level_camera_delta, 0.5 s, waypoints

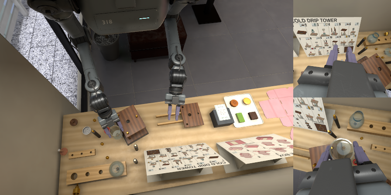R -164 890 217, 26 84 -48, -88 0 -48, 62. L 137 807 269, -7 59 -80, -99 5 12, 26. Base. Camera 1164, 0 90 43, 100 0 0

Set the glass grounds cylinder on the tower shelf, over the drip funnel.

R548493586505481503486 L500500500 B500500500
